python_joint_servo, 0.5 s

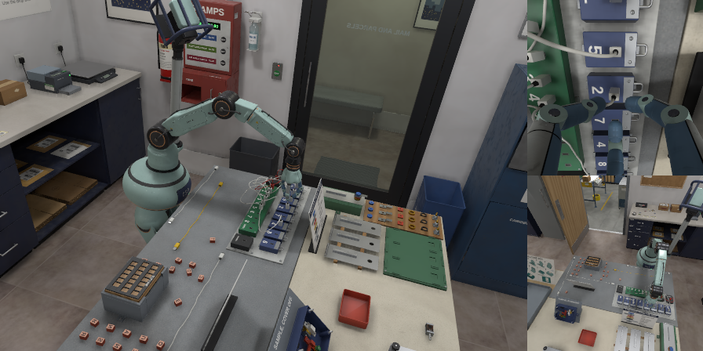R joints 1 46 68 0 61 29, 626 -6 988, 1 0 -100, 87 -50 0, 27, tips 0 -21 147, 19 11 147, -18 11 147. Torso joints 315. Base. Camera 877 -1500 2023, -21 82 -53, 95 29 8
arm.servo_j([0.010, 0.800, 1.190, 0.004, 1.064, 0.507])
arm.gripper.move(0.027)
arm.move_thumb(0.000, -0.021, 0.147)
arm.move_index(0.019, 0.011, 0.147)
arm.move_middle(-0.018, 0.011, 0.147)
torso.move(0.315)
base.move(0.000, 0.000, 0.000)

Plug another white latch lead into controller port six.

arm.servo_j([0.009, 0.832, 1.219, 0.004, 1.005, 0.509])
arm.move_thumb(0.000, -0.020, 0.146)
